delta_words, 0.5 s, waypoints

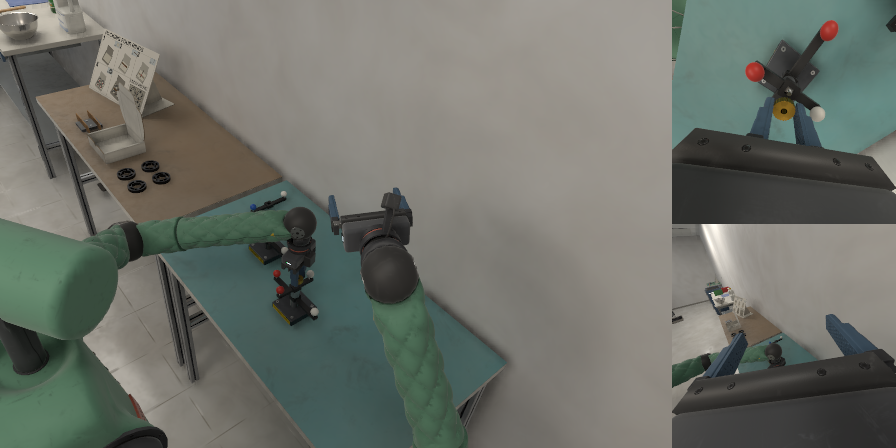R 96 577 760, -13 7 99, 98 -11 14, 110. L -29 1096 1045, 0 100 0, 47 0 88, 28. Base. Camera 2125, 5 64 76, 100 -7 0

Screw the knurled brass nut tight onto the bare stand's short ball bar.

R right 1 tipaway 0 L left 9 down 5 away 10 ccw 2 close 28 B500500500
